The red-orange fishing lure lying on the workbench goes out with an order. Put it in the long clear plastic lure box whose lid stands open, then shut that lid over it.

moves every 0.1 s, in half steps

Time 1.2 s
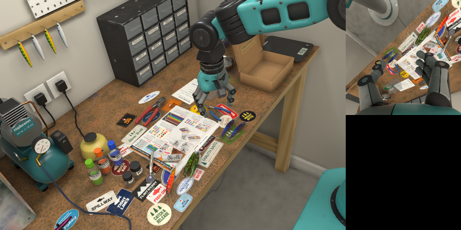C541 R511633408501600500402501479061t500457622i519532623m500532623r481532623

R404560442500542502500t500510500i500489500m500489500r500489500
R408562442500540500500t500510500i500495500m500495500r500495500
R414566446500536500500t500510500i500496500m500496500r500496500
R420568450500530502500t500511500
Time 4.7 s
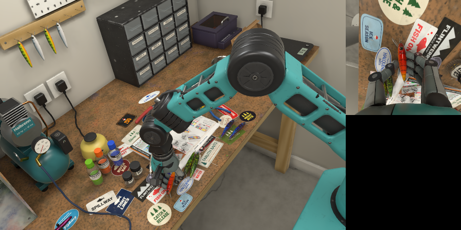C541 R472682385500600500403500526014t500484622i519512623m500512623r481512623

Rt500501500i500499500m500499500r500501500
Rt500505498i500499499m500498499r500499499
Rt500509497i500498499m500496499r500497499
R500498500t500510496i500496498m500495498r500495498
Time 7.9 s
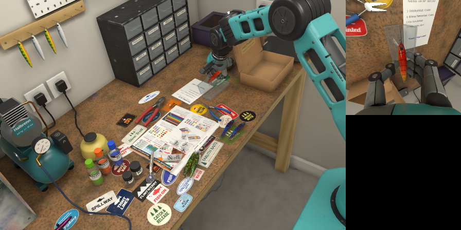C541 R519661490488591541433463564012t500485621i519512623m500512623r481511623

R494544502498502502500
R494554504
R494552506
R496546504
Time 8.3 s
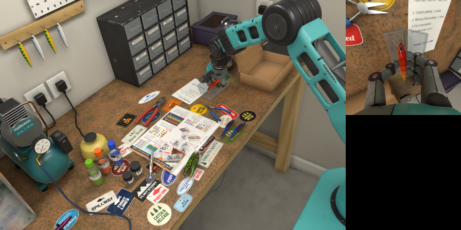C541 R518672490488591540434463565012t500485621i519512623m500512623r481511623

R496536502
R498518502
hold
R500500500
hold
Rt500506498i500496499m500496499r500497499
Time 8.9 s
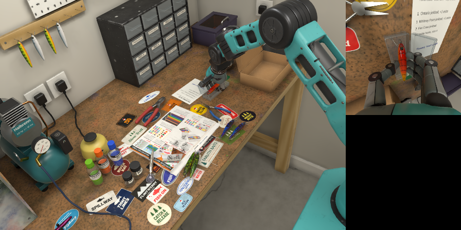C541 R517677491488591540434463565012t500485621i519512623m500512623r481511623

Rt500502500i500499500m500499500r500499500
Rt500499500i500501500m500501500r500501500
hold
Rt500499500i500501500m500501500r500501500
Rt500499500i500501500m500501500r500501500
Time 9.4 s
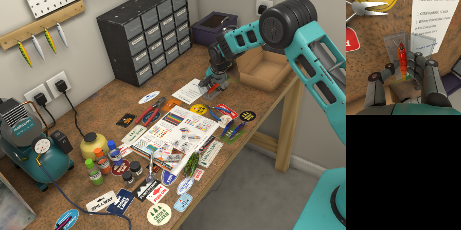C541 R517677491488591540434463565015t500484622i519513623m500514623r481513623

Rt500498500m500501500r500501500
hold
Rt500498500
R500498500t500498500
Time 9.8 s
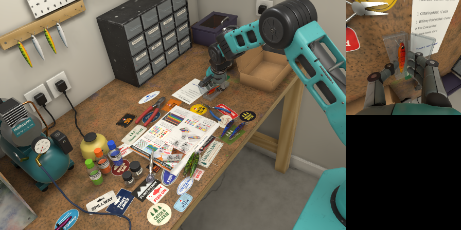C541 R517677491488591540434463565017t500483621i519514623m500515623r481514623

R500496500
R502490500i500501500m500501500r500501500
R502480500t500500501i500502500r500502500
R502464498t500501500
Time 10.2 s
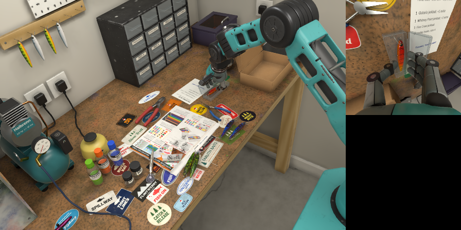C541 R518675491488591540434463565018t500482621i519514623m500515623r481514623

R502450498m500501500r500502500
R502450498i500501500
R502464498
R502480498
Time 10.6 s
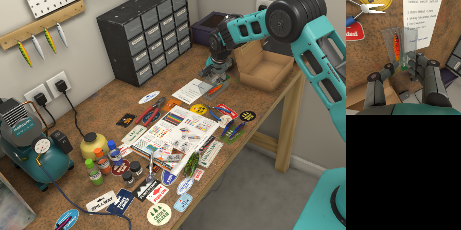C541 R518665490488591540434463565019t500483622i519516623m500516623r481516623

hold
hold
hold
R500502512484498496500t500496500i500504500m500504500r500504500
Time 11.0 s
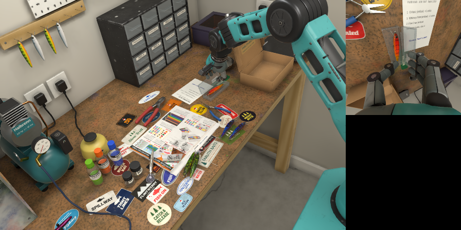C541 R518664490488592539434464566019t500483621i519516623m500516623r481516623

R500502522470494490500t500493500i500507500m500507500r500507500
R490504530466494488500t500492500i500508500m500508500r500508500
R476506532466494488500
R478512526470496490500
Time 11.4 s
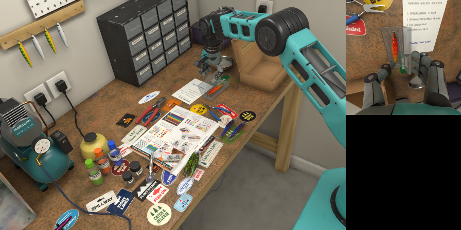C541 R515665496495599514429487569034t500475622i519524623m500524623r481524623

R486512516476498492500
R490512512478498492500
R496518506484498494500
R502524500492498498500
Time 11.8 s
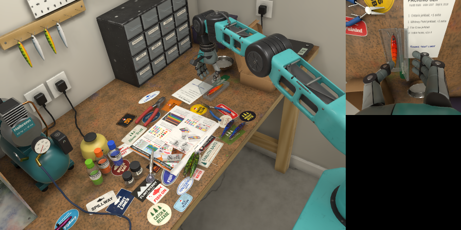C541 R514669498500600500428500569035t500474622i519524623m500524623r481525623

R506518494498500500500
R508512492
R508504490
R510502490
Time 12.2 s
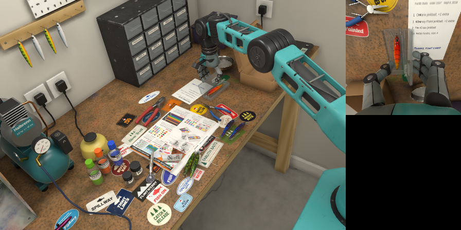C541 R516671496500600500428500569036t500474622i519525623m500525623r481525623

R510498490
R510500492
R508500492
R508500492
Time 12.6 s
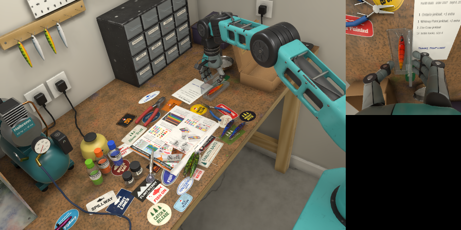C541 R517671494500600500428500569036t500474622i519525623m500525623r481525623

R510498492
R514500488
R518500484
R522500480
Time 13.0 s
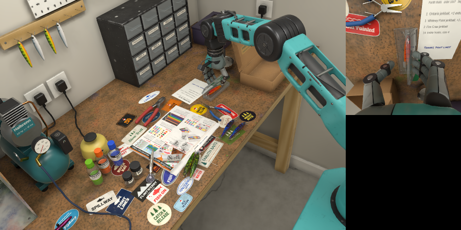C541 R521671491500600500428500569036t500474622i519525623m500525623r481525623

R522504478
R522510476
R520514478
R516514484
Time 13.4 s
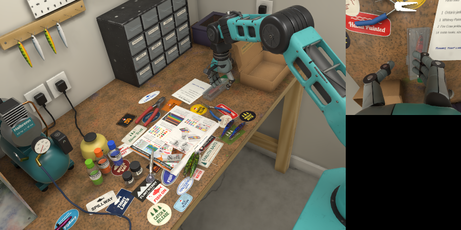C541 R525673486500600500428500569036t500474622i519525623m500525623r481525623

R510514490
R506514496
R502512498
R500512500
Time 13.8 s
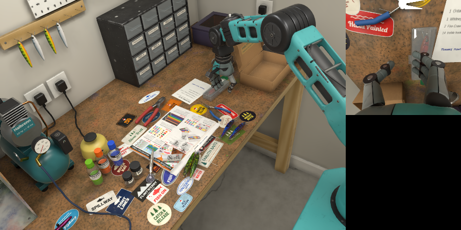C541 R527675486500600500428500569035t500474622i519524623m500524623r481524623

R500510500
hold
Ri500501500
Rm500502500
Ri500502500r500502500
R500498500t500496501i500506501m500506501r500506501
R500476500t500493500i500510501m500510501r500510501
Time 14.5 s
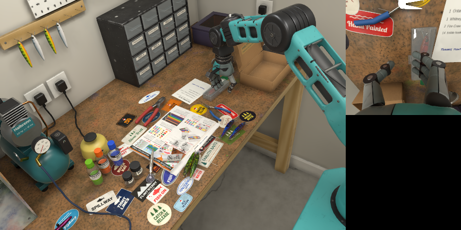C541 R527675486500600500428499569037t500474622i519525623m500525623r481525623

R500446500t500490500i500512500m500513500r500513500
R500418500t500488500i500511500m500511500r500511500
R500416500t500487500i500510500m500510500r500510500
R500434500t500487500i500510500m500510500r500510500
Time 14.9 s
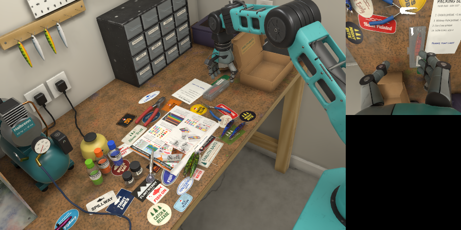C541 R527661486500600500428500569061t500463622i519538623m500538623r481538623

R500460500t500487500i500511500m500511500r500511500
R500484500t500486500i500512500m500512500r500512500
Rt500486500i500512500m500512500r500512500
Rt500488500i500511500m500511500r500511500
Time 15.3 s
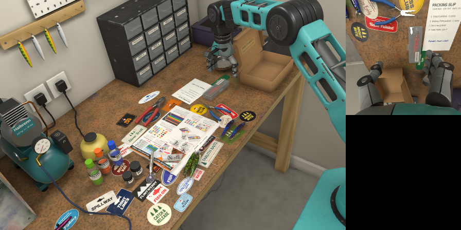C541 R527655486500600500428500569085t500450622i519550624m500550624r481550624

Rt500490500i500510500m500508500r500508500
Ri500507499m500507499r500507499
Rt500495500
Ri500502500
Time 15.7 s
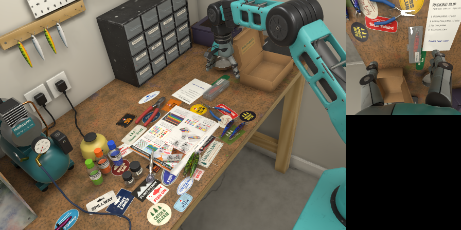C541 R527656486500600500428500569106t500439622i519561623m500561623r481561623

Rt500498499m500501500
Rr500501500
hold
hold
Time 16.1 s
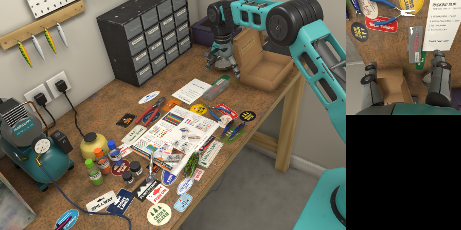C541 R527656486500600500428500569106t500437622i519563623m500563623r481563623

Rt500499500
hold
hold
hold
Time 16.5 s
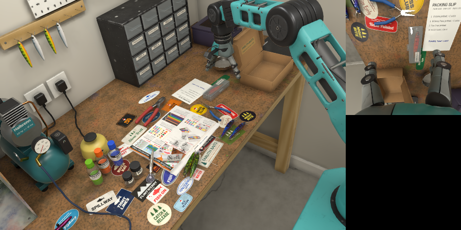C541 R527656486500600500428500569106t500436622i519563623m500563623r481563623

done
